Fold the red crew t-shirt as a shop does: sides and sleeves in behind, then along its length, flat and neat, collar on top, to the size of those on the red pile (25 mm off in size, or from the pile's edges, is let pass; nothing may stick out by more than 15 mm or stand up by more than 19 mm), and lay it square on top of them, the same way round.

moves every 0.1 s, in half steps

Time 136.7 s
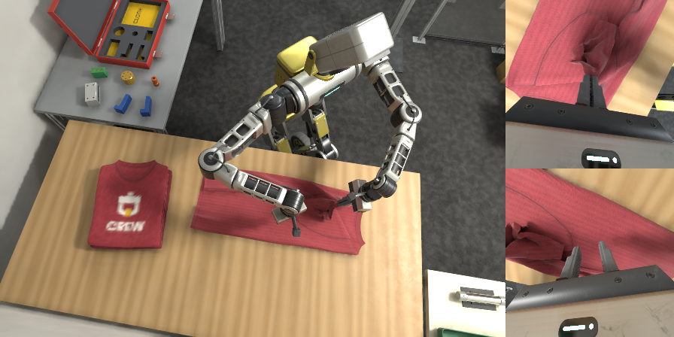C569 R530805321500600500410500457034e466750353 L584808337454589497494500600003e638760404

L514476535500512494500
L514480535501512496500
L512480535501510496500
L513480536501510496500
L513482536501510496500e526478516
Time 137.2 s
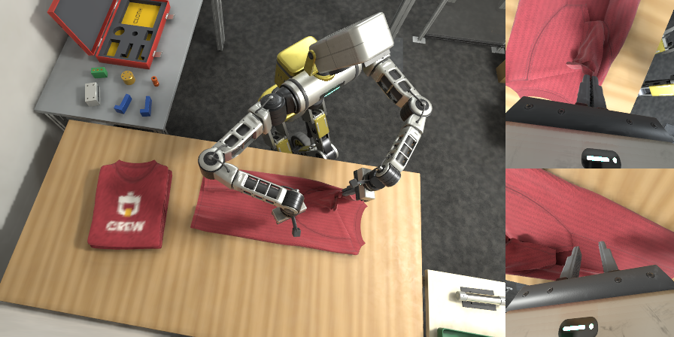C569 R530805321500600500410500457034e466750353 L588802347458591501504501600003e646756408

L513484536501510496500e525480517
L513484539501510496500
L513484539500510497500
L513486539500510497500
L510488536500508497500
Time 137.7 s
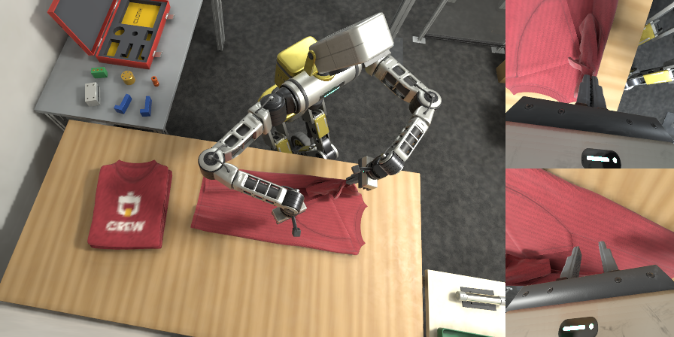C569 R530805321500600500410500457034e466750353 L591798357461592504513501599003e653752413

L509490532500508497500
L508492524501506499500
L506494517501504499500
hold
L500500503
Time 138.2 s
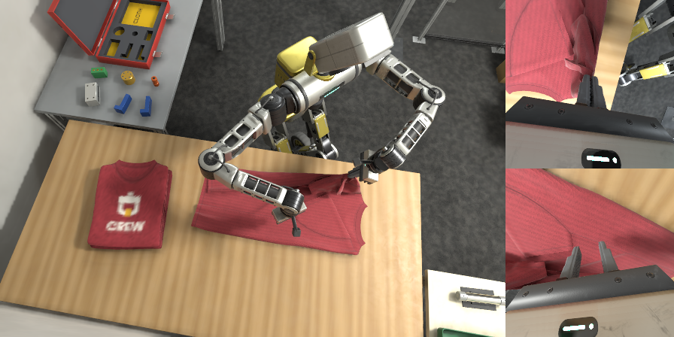C569 R530805321500600500410500457034e466750353 L593797362463593506516500599003e657751416

hold
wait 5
R507500501503502500500
R517500502506506500500e516488488
R529500504510510501500e529484477
R536500508514512502500e536484473
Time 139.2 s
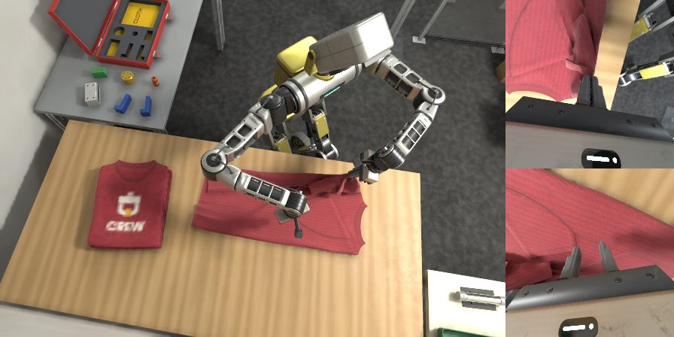C569 R534804322500600504408502461034e469748351 L593797362463593506516500599003e656751416

R545500513517514502500e540484471
R552500515518516501500
R553500516521518500500
R550500516521520500500
R549500518520518502500
